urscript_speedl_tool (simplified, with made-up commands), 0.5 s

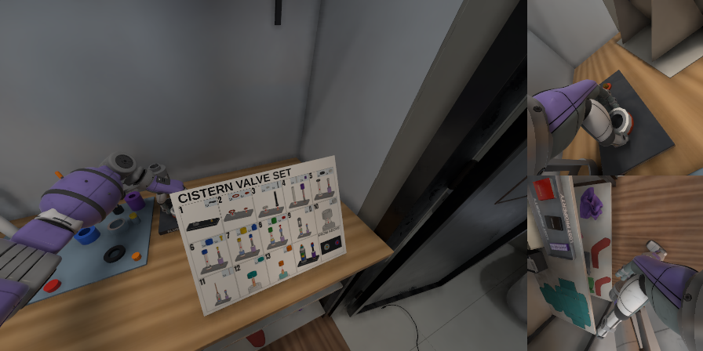R 115 660 -47, -96 12 26, 17 97 15, 96, tips 15 -12 123, 21 106 124, 4 106 125, -13 107 122. L -302 473 427, 0 100 1, -94 0 -35, 49, tips 17 -13 125, 24 -77 125, 6 -78 126, -10 -42 56. Base. Head 9 37. Camera 1336, 0 61 79, 100 0 0

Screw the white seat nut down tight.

right: speedl(in_tool([0.000, 0.000, 0.000, 0.00, 0.00, 0.00]), a=5)
right: rq_move(0)
right: set_thumb([0.000, 0.000, 0.000])
right: set_index([0.000, 0.000, 0.000])
right: set_middle([0.000, 0.000, 0.000])
right: set_ring([0.000, 0.000, 0.000])
left: speedl(in_tool([-0.003, 0.002, 0.001, -0.02, 0.00, -1.26]), a=5)
left: rq_move(89)
left: set_thumb([-0.002, 0.015, 0.000])
left: set_index([0.000, -0.018, 0.000])
left: set_middle([0.000, -0.017, 0.001])
left: set_ring([0.000, 0.001, 0.007])
set_base([0.000, 0.000, 0.000])
set_head([0.00, 0.00])
